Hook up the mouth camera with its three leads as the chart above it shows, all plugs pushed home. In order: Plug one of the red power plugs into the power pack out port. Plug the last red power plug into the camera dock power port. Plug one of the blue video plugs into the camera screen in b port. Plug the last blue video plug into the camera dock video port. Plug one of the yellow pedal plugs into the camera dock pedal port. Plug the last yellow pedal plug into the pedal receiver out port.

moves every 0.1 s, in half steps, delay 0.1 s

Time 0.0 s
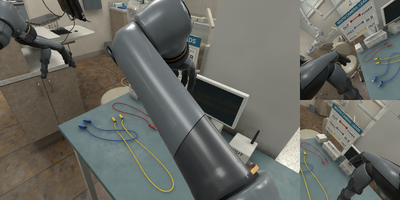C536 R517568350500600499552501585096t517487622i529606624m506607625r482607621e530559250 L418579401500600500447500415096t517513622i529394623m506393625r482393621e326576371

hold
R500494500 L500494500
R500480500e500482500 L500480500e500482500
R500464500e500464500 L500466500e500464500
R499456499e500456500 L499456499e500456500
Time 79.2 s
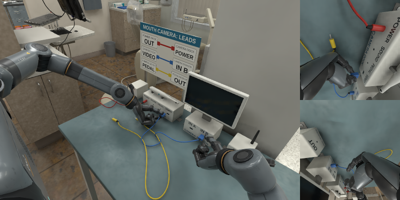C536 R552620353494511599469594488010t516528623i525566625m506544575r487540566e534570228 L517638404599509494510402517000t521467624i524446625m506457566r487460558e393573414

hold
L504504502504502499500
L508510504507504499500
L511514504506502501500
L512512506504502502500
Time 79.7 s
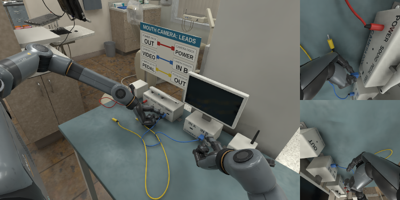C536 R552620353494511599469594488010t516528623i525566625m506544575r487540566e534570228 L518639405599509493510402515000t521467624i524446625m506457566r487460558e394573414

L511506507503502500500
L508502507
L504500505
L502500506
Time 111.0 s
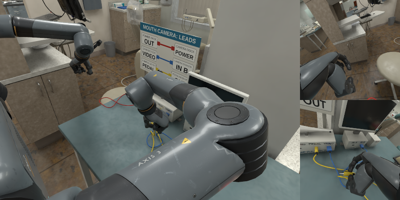C536 R510631378477596517597525495000t517535606i525555608m506545563r486543556e532551295 L421613458516597520589495454009t517472607i526435609m506456575r487460567e359542399

R569500455494548512500t503511495i499489494
R569500455495550514500t503507497i500494496
R569500455498548514500t503506497i500494496
R569502452500548513500
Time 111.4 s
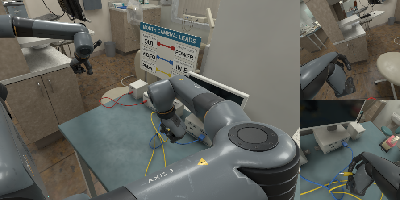C536 R525631369474594524585533460000t517535607i525555609m506545563r486543556e536553286 L421613458516597520589495454009t517472607i526435609m506456575r487460567e359542399

R569502452500546513500
R570504451503546513500
R573506451504546512500
R576508448504546512500
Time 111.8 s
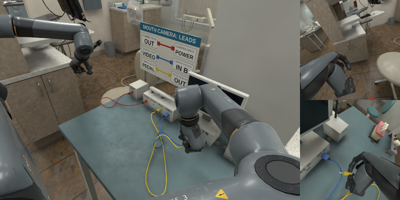C536 R539632360475591533565541436000t517535607i525556609m506545563r486543556e540555275 L421613458516597520589495454009t517472607i526435609m506456575r487460567e359542399

R580510446504542512500t502508497i499493496
R583514444505538509500t502509496i499492495
R586518444505534506500t502508497i499493496
R583522451505526506500t502509496i499492495e501508469
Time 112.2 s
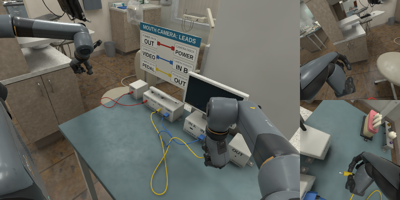C536 R559635347481588544535548420000t517535607i525556609m506545563r486543556e541558264 L421613458516597520589495454009t517472607i526435609m506456575r487460567e359542399

R572530472504518505500t502507497i499493496
R558534496501510502500t502509496i499491495
R542524515500504500500t502511495i499490494
R530512522t503512494i499489493
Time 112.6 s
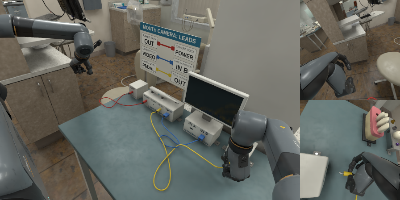C536 R574641343484586548523551417000t517535607i525555609m506545563r486543556e542562262 L421612458516597520589495454009t517472607i526435609m506456575r487460567e359542399

R514504515t503513494i499488492
Rt504515493i499486491
Rt503513494i499488493
Rt503508497i500492496
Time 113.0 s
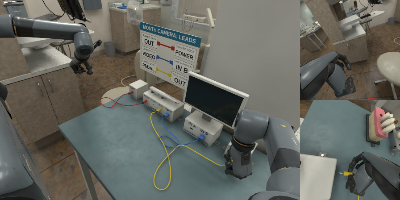C536 R577642346484586548523551417000t517535607i525555609m506545563r486543556e542564267 L421613458515597520589495454009t517472607i526435609m506456575r487460567e359542399

Rt502506498i499494497
hold
R501498502
R503498508502494496500i499493496
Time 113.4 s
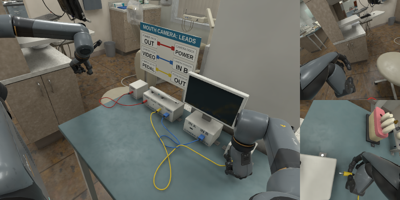C536 R577642346484586548523551417000t517535608i525556609m506545563r486543556e542564267 L421613458515597520589495454009t517472607i526435609m506456575r487460567e359542399

R508496514504486495500
R511498517502488496500
R512500516
R511500511
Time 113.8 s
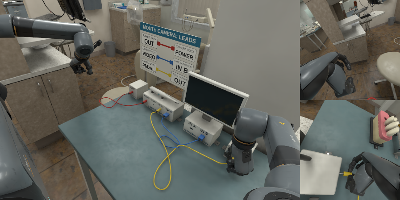C536 R579641348483586548530551420000t517535608i525556609m506545563r486543556e542564268 L421612458515597520589495454009t517472607i526435609m506456575r487460567e359542399

R509498508
Rt502507496
Rt503509496i499491495
Rt503510495i499490493
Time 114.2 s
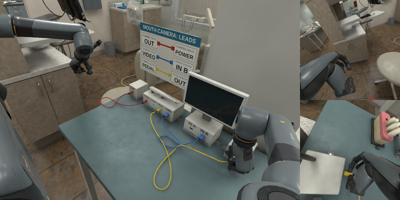C536 R580641350483586548530551420000t517535607i525556609m506545563r486543556e541565271 L421612458516597520589495454009t517472607i526435609m506456575r487460567e359542399

Rt504512494i499488492
Rt504515492i499486490
R504500502t505519489i499482487
Rt505520489
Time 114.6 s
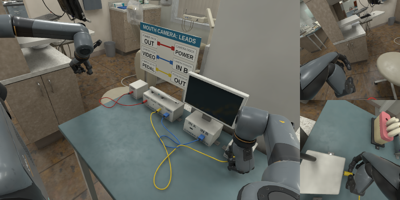C536 R580641350483586548530551420000t517535607i525555609m506545563r486543556e541565271 L421612458516597520589495454009t517472607i526435609m506456575r487460567e359542399

Ri499480486
Rt506520489
R505500504500502500500
R506498508498504501500
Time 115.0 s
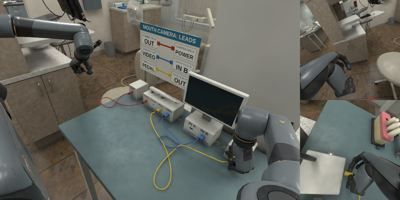C536 R580641350483586548530551420000t516536607i525555609m506545563r486543556e541565271 L421612458516597520589495454009t517472607i526435609m506456575r487460567e359542399

R509500511498504501500
R507502512498504501500
R509498511498504501500
R511496514498504501500
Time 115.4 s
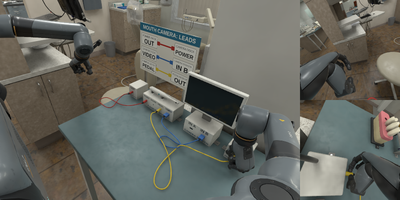C536 R581642351484587547527550418000t516537607i525555609m506545563r486543556e541566274 L421612457516597520589495454009t517472607i526435609m506456575r487460567e359542399

R511496514
R512494516501504502500
R509496518500504503500 L500502503
R508496517498504501500
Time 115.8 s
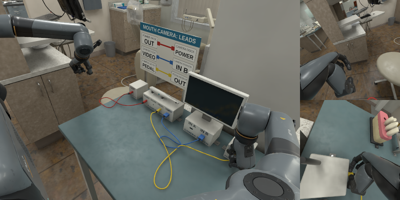C536 R582641352484587547523549416000t514537607i525556609m506545563r486543556e540566277 L421612457516597520589495454009t517472607i526435609m506456575r487460567e359542399

R508496519500504500500t506518489
R509498521500504500500
hold
R506496518500502500500
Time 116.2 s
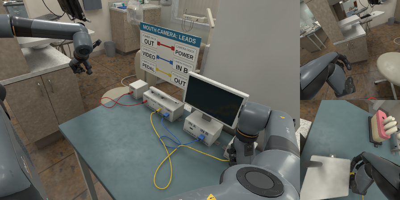C536 R583641353485587546520548415000t511539606i525556609m506545563r486543556e540567280 L420612457516597520589495454009t517472607i526435609m506456575r487460567e359542399

R505496516502496499500
R507496515505490496500
R506498511505490496500
R501498507505492496500
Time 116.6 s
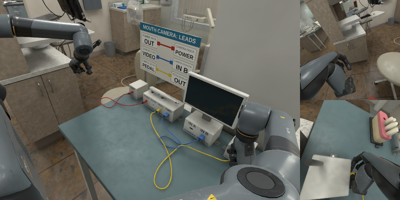C536 R583641353484587546523549416000t511540606i525556609m506545563r486543556e540567279 L420612457516597520589495454009t517472607i526435609m506456575r487460567e359542399

R498498504503494498500
R496498501503494498500 L502502503
R496498501
hold
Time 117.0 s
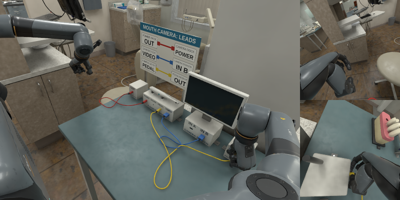C536 R583642352484586548528550418000t512539606i525556609m506545563r486543556e541566276 L421612458515597520589495454009t517472607i526435609m506456575r487460567e359542399

R497498502 L500500500
hold
R498500501500500500500 L501500502 B500500500
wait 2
R498498501
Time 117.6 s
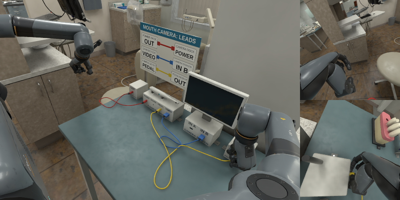C536 R583642352484586548527550418000t512539606i525555609m506545563r486543556e541566276 L421612458515597520589495454009t517472607i526435609m506456575r487460567e359542399

R500500500500500500500
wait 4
R498498501t504509496i499490494
R498498501500498500500t500501500i500499500
R496498501t500499500i500501500
Rt500498500i500501500
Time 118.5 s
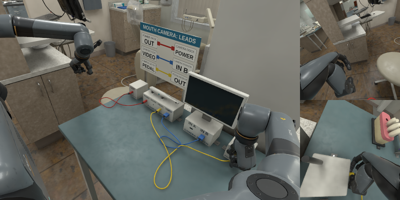C536 R583641352484586548527550418000t512538606i525556610m506545563r486543556e541566276 L421612458515597520589495454009t517472607i526435609m506456575r487460567e359542399

R498500501t500498499i500501499
Rt500497499i500502499
Rt503491501i501508499m500499504r500498504
Rt504493501i501509499m500498507r500497506 L499500498
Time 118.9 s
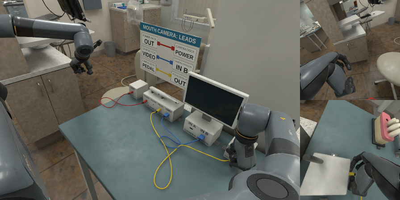C536 R583641353484586548528550418001t511535606i525559609m506545563r486543556e541566276 L421612458515597520589495454009t517472607i526435609m506456575r487460567e359542400

Rt504495501i500506499m500498508r500498507
Rt503498501i500501500m500500506r500499506
Rt503499501m500501505r500500504
Ri500498501r500500503
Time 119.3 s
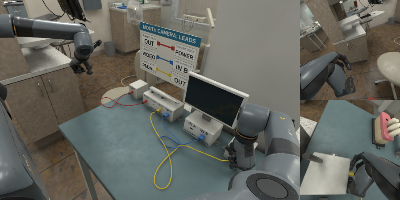C536 R582641352484586548528550418009t515529607i526566609m506543572r487540564e541566276 L421612458515597520589495454009t517472607i526435609m506456575r487460567e359542399

R501492494t503499500i500499500
R502482486m500500501
R499464476t502499500
R491448462
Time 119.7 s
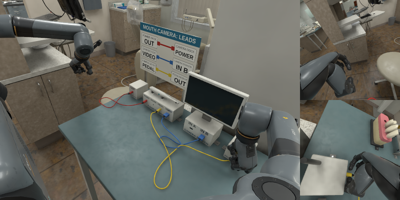C536 R583639350484586548528550418010t518528608i526565609m506544575r487540566e541565274 L421613458515597520589495454009t517472607i526435609m506456575r487460567e359542399

R474434450t499500500
R455422441
R442416438
R437416438
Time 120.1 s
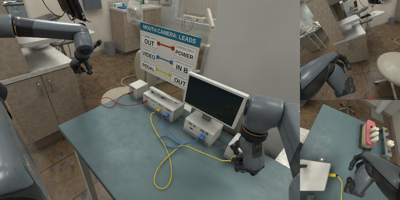C536 R576623339484586548528550418010t518528608i526565609m506544575r487540566e541556259 L421613458515597520589495454009t517472607i526435609m506456575r487460567e359542399

R439420441
R443424446
R459446461
R481476482
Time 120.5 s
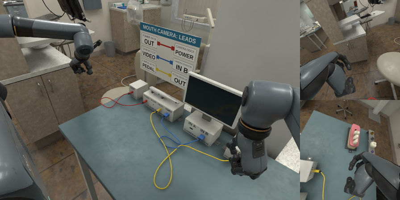C536 R564608328485586548528550418010t518528608i526565609m506544575r487540566e537548242 L421613458515597520589495454009t517472607i526435609m506456575r487460567e359542399

hold
hold
hold
hold
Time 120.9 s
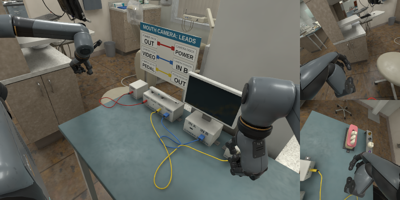C536 R562605325484586548528550418010t518528608i526565609m506544575r487540566e536547240 L421613458515597520589495454009t517472607i526435609m506456575r487460567e359542399

hold
R499498498 L500500500
hold
hold
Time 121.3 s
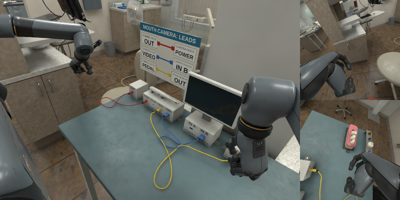C536 R562605325484586547528550418010t518528608i526565609m506544575r487540566e536547240 L421613458515597520589495454009t517472607i526435609m506456575r487460567e359542399

hold
hold
hold
hold
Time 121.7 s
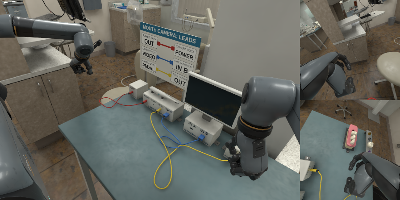C536 R562605325484586547528550418010t518528608i526565609m506544575r487540566e536546240 L421613458515597520589495454009t517472607i526435609m506456575r487460567e359542399

hold
hold
hold
hold
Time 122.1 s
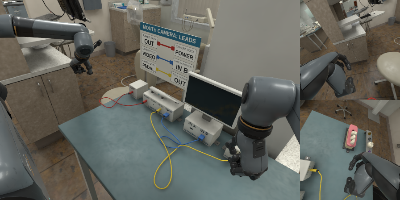C536 R562605325484586547528550418010t518528608i526565609m506544575r487540566e536546240 L421613458515597520589495454009t517472607i526435609m506456575r487460567e359542399

done
